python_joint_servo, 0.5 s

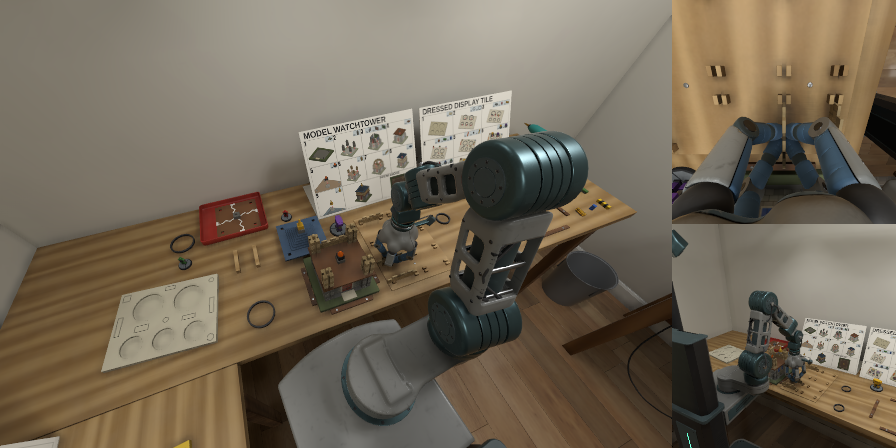R joints 92 -79 9 135 0 36 -141, 319 -227 29, 0 0 -100, -61 79 0, 7, tips 0 -13 157, 13 0 157, 0 13 157, -13 0 157. Torso joints 537. Base. Camera 9 127 705, 57 -30 -76, -46 -89 0
arm.servo_j([1.611, -1.387, 0.154, 2.364, 0.002, 0.623, -2.454])
arm.gripper.move(0.007)
arm.move_thumb(0.000, -0.013, 0.157)
arm.move_index(0.013, 0.000, 0.157)
arm.move_middle(0.000, 0.013, 0.157)
arm.move_ring(-0.013, 0.000, 0.157)
torso.move(0.537)
base.move(0.000, 0.000, 0.000)

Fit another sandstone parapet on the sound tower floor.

arm.servo_j([1.580, -1.411, -0.112, 2.290, 0.003, 0.961, -2.400])
arm.gripper.move(0.000)
arm.move_thumb(0.000, -0.005, 0.153)
arm.move_index(0.001, 0.000, 0.151)
arm.move_middle(0.000, 0.000, 0.150)
arm.move_ring(-0.001, 0.000, 0.151)
